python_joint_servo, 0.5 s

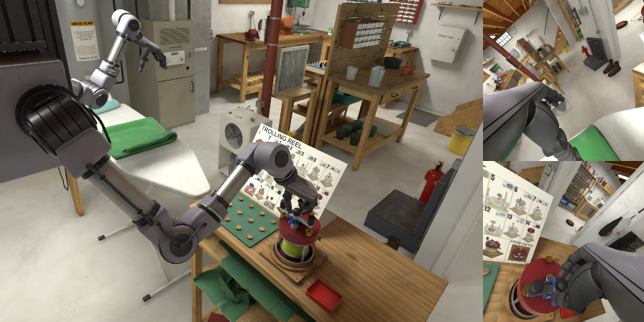R joints 22 27 101 9 -91 31, 551 -468 210, 0 0 -100, 85 -52 0, 25, tips 15 27 124, 22 66 125, 5 67 125, -11 40 66, -27 38 59. L joints 53 27 97 28 -112 3, 593 425 416, 0 0 -100, -100 0 0, 96, tips 15 12 123, 26 -105 124, 5 -106 125, -16 -106 122, -40 -102 103. Torso joints 804. Base. Camera -107 -871 805, 61 61 -51, 73 -68 7
right.servo_j([0.387, 0.477, 1.759, 0.152, -1.583, 0.546])
right.gripper.move(0.025)
right.move_thumb(0.015, 0.027, 0.124)
right.move_index(0.022, 0.066, 0.125)
right.move_middle(0.005, 0.067, 0.125)
right.move_ring(-0.011, 0.040, 0.066)
right.move_little(-0.027, 0.038, 0.059)
left.servo_j([0.924, 0.474, 1.688, 0.493, -1.953, 0.058])
left.gripper.move(0.096)
left.move_thumb(0.015, 0.012, 0.123)
left.move_index(0.026, -0.105, 0.124)
left.move_middle(0.005, -0.106, 0.125)
left.move_ring(-0.016, -0.106, 0.122)
left.move_little(-0.040, -0.102, 0.103)
torso.move(0.804)
base.move(0.000, 0.000, 0.000)

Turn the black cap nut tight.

right.servo_j([0.460, 0.766, 1.565, 1.131, -1.494, -0.560])
right.gripper.move(0.023)
right.move_thumb(0.015, 0.028, 0.124)
right.move_index(0.022, 0.064, 0.125)
right.move_middle(0.005, 0.066, 0.125)
right.move_little(-0.027, 0.038, 0.060)
left.servo_j([0.925, 0.474, 1.687, 0.492, -1.953, 0.057])
